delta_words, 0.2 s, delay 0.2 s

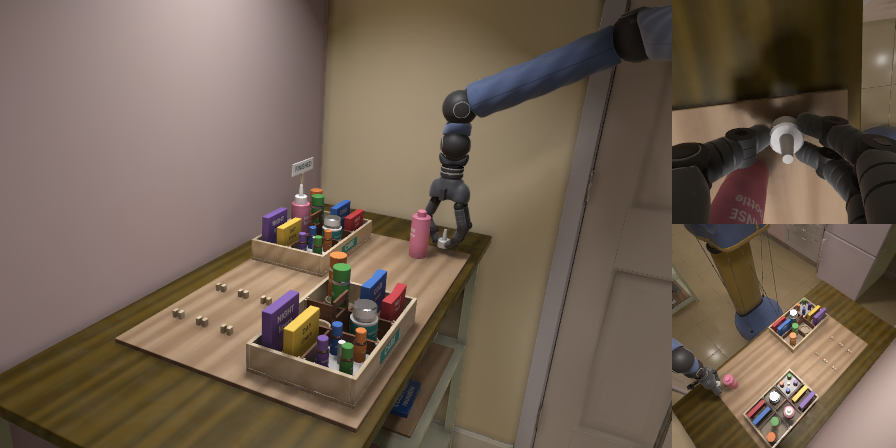R 326 516 1374, 0 100 0, 80 0 -59, 22, tips 0 -23 175, 15 21 177, -15 22 177. Base. Camera 568, 2 34 94, 100 -5 0

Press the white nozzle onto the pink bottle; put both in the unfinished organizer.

R left 12 up 89 near 5 tipaway 0 close 15t500531486i500476490m500474490
